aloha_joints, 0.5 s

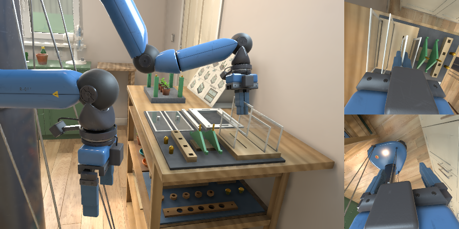R joints 7 -34 131 0 -96 -7, 225 -235 45, 0 0 -100, 0 -100 0, 94. L joints 1 22 88 19 -103 -66, 586 154 132, 11 -32 -94, -94 -34 0, 6. Torso joints 831. Base. Camera 374 -694 393, -2 94 -33, 100 5 8
[0.020, 0.383, 1.538, 0.337, -1.794, -1.151, 0.07, 0.129, -0.598, 2.280, -0.001, -1.681, -0.130, 1.00, 0.831, 0.000, 0.000, 0.000]

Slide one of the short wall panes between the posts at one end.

[0.210, 0.297, 1.742, 0.328, -1.867, -1.000, 0.01, 0.131, -0.598, 2.280, 0.000, -1.681, -0.132, 1.00, 0.831, 0.000, 0.000, 0.000]
